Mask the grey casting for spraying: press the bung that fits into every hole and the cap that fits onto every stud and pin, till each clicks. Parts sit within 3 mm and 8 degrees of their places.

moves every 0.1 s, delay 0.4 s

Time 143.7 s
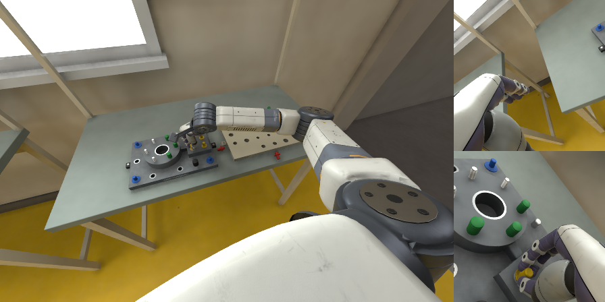C549 R466618358499600501432499573004t515537624i523555625m506555625r490543556l478542551e567577341 L376552255500600500547500412096t515512623i521394624m504394625r487393622l472396602e374557171 E472550

R501505500t501506498i499496499m500497499
R501502500t500501500i500501500m500499500
R501501500t500498500i500502500m500502500
R501499499t500496500i500504500m500504500
R501493500t500490500i500512500m500513500r500499502l500499501
R502487501t500485500i501519500m500520500r501496503l501497503
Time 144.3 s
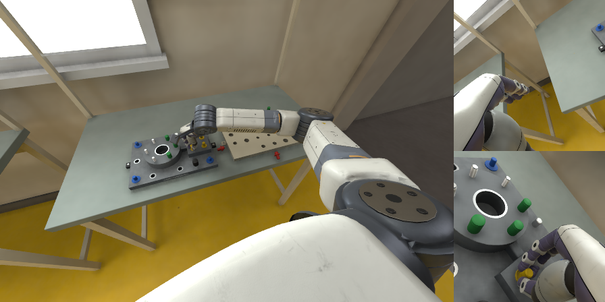C549 R466619358499600501432499573004t514536624i523555625m506555625r490543556l478542551e567577341 L376552255500600500547500412096t515512623i521394624m504394625r487393622l472396602e374557171 E472550

R507479507t500489500i500514500m500515500r500499505l500499504
R515475514500499500500i500506500m500506500r500499503l500499503e516484501
R527480524r500501505l500500502e526482498
R537489533500498500500i500499500l500500503
R542497538500498500500r500501503
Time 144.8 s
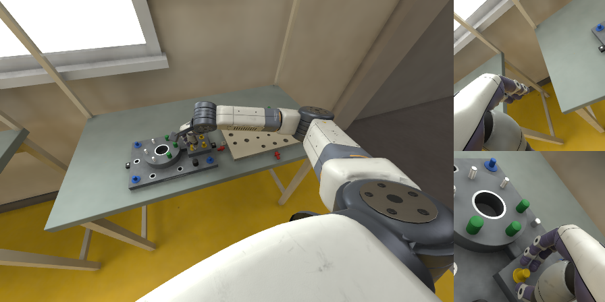C549 R467617357500600500432500573028t514525624i524568625m506568625r490541557l478540552e567576341 L376552255500600500547500412096t515512623i521394624m504394625r487393622l472396602e374556171 E472550

R543500539500497500500r500500502l501500502
R542503537500497500500l501500502
R542502538500497500500r500499501
R542502538500497500500r500499501l500500501
R542502538500497500500
